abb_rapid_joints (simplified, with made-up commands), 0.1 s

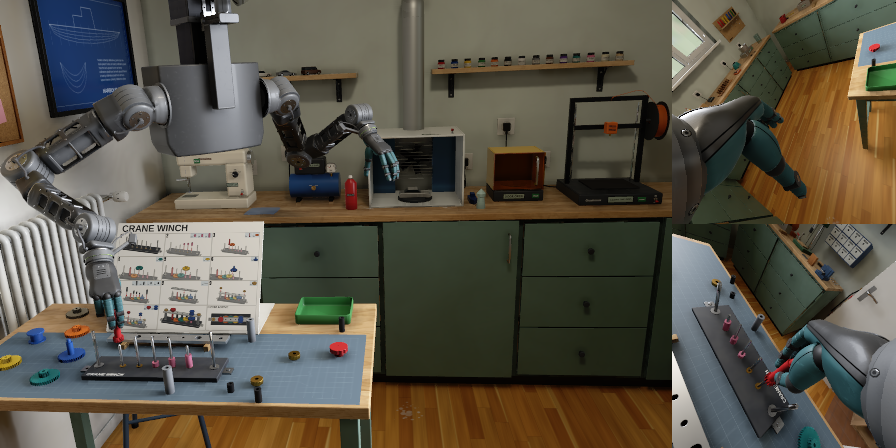R joints -36 58 10 113 29 -45 42, 403 -478 125, -1 -1 -100, 97 -25 0, 5, tips 16 36 123, 23 56 125, 6 56 125, -10 42 56. L joints -39 28 50 144 56 -82 -1, 303 439 309, 0 0 -100, -100 0 0, 96, tips 15 12 123, 21 -106 124, 4 -106 125, -13 -107 122. Torso joints 523. Base. Camera 1612 -774 660, -76 59 -28, 63 78 -5
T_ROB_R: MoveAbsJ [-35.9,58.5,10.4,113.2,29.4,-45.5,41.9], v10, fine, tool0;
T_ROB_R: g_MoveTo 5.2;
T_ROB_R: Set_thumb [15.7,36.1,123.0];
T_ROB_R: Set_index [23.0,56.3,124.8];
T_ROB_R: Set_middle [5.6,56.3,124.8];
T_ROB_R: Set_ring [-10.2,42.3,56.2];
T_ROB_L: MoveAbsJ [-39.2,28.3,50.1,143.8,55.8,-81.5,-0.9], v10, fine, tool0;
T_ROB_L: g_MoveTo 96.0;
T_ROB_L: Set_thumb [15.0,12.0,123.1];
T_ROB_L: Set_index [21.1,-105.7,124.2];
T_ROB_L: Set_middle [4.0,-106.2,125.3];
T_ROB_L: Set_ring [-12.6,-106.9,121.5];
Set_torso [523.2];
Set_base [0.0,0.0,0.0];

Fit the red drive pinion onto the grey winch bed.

T_ROB_R: MoveAbsJ [-36.0,58.7,10.3,112.9,29.9,-44.6,41.3], v30, fine, tool0;
T_ROB_R: g_MoveTo 0.0;
T_ROB_R: Set_thumb [14.5,49.2,118.6];
T_ROB_R: Set_index [22.0,49.3,122.8];
T_ROB_R: Set_middle [5.7,49.2,121.4];
T_ROB_R: Set_ring [-10.2,42.8,55.7];
Set_base [0.1,0.1,0.0];
